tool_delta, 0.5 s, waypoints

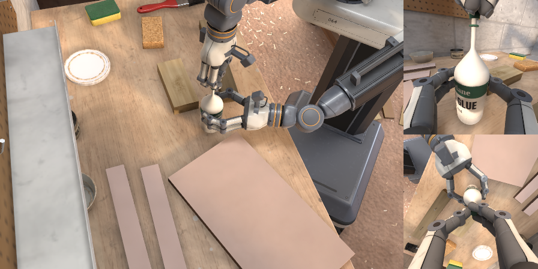R 65 720 598, 0 100 0, -57 0 -82, 0, tips 0 -7 145, 12 3 145, -12 10 146. L 57 823 593, -98 9 16, 16 2 99, 42, tips 0 31 144, 12 -27 146, -12 -28 146. Camera 1780, 4 85 53, 100 -5 0

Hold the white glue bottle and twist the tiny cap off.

R498501499500500379500t500507497i500499499m500495498 L499501500500500501485t500469488i500528490m500524493
